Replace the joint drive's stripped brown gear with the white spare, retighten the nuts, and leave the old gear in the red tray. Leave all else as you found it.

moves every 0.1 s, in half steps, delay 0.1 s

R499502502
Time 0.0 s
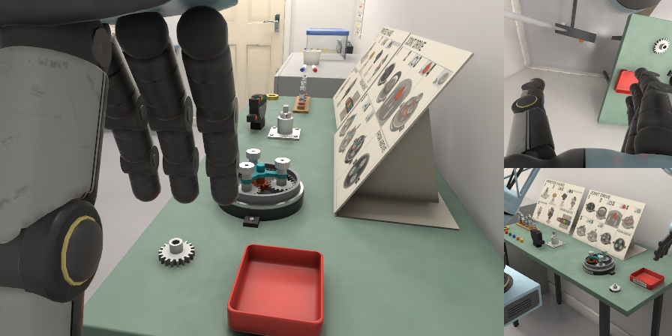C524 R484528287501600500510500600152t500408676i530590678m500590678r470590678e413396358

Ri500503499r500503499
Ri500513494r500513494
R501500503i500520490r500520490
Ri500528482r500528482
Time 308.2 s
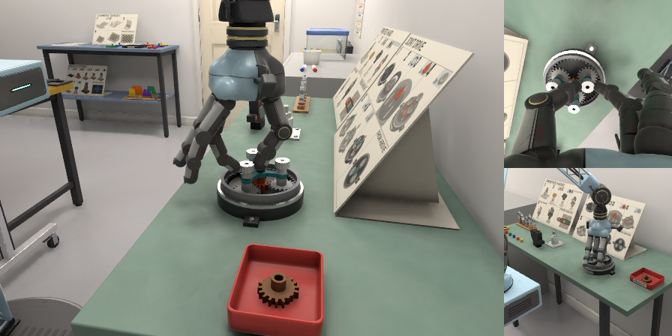C524 R498555386501600500403501475022t500475676i530594676m500521678r470605672e429414447

R501498503502460501500t500500499m500501499
R502496501500432500500t500500499i500502499
R500498500500418500500t500497500m500503500r500500501
R499500502500416500500t500496500m500503500
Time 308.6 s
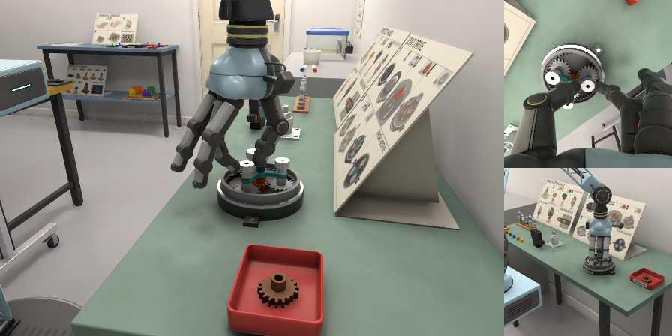C524 R498555386500600500422500437025t500475675i530595675m500523678r470606671e428409440

R501502503500416500500t500497500r500501500
R501500503500416500500t500499500i500512494m500502500r500509494
R501500503502416501500i500520489r500507495e503478439
R501500503502418501500m500501500r500513490
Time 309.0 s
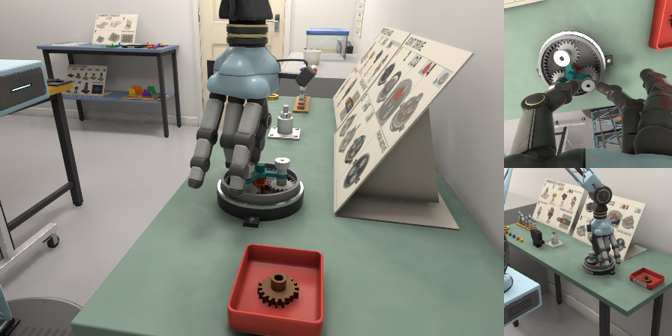C524 R498555386500600500474500403030t500472675i530605671m500525678r470612668e428405431

R501502503500418500500t500500501i500517488r500512490
R501502503500418500500i500511491
R500502500502418501500t500499500i500508493r500506495
R502500501502416501500i500505496r500503497
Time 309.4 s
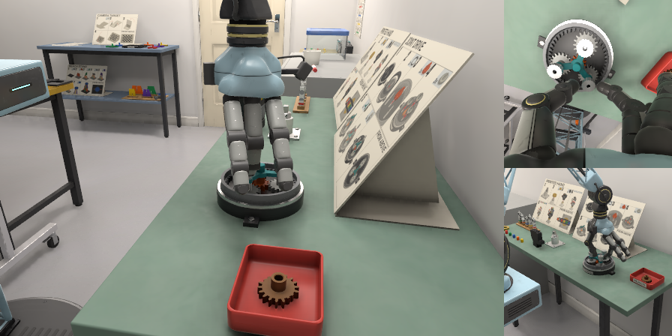C524 R498555386500600500527500404031t500472676i530621660m500526678r470622659e427402425

R499500502502416501500
R499502502500418500500
R502502501501418498500
R501502503502418501500
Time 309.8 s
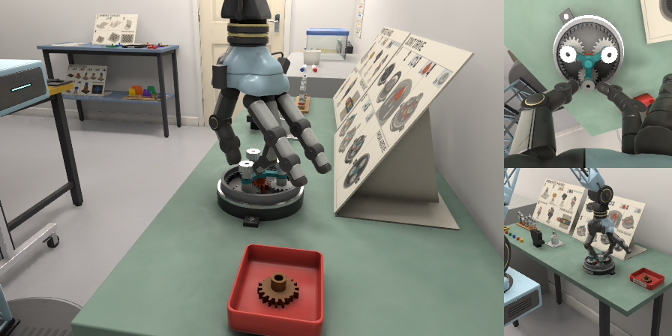C524 R498555386500600500583500444031t500471675i530625657m500526678r470624657e427399413

R499502502502418501500e499492446
R501502503500418500500
R501500503500418500500
R502500501500418500500
